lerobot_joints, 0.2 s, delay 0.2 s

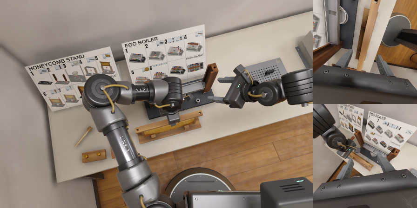R joints 105 18 -83 122 -61 -13 136, 476 51 467, 35 60 -72, 86 -50 0, 70. L joints 102 30 -116 120 -67 -1 102, 444 215 244, 0 0 -100, -97 -25 0, 70. Torso joints 856. Base. Camera 146 231 1284, 32 4 -95, 0 -100 -5
{"right_j1.pos": 105.3, "right_j2.pos": 18.3, "right_j3.pos": -83.0, "right_j4.pos": 122.1, "right_j5.pos": -61.3, "right_j6.pos": -13.4, "right_j7.pos": 136.0, "right_grip.pos": 64, "left_j1.pos": 102.1, "left_j2.pos": 30.4, "left_j3.pos": -116.3, "left_j4.pos": 120.2, "left_j5.pos": -67.4, "left_j6.pos": -0.7, "left_j7.pos": 102.0, "left_grip.pos": 63, "t1.pos": 855.7, "forward.pos": 0.0, "left.pos": 0.0, "turn_left.pos": 0.0}

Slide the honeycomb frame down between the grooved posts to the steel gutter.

{"right_j1.pos": 105.3, "right_j2.pos": 18.3, "right_j3.pos": -83.0, "right_j4.pos": 122.1, "right_j5.pos": -61.3, "right_j6.pos": -13.4, "right_j7.pos": 136.0, "right_grip.pos": 64, "left_j1.pos": 93.6, "left_j2.pos": 30.0, "left_j3.pos": -120.0, "left_j4.pos": 115.2, "left_j5.pos": -62.8, "left_j6.pos": -8.8, "left_j7.pos": 97.1, "left_grip.pos": 63, "t1.pos": 855.5, "forward.pos": 0.0, "left.pos": 0.0, "turn_left.pos": 0.0}
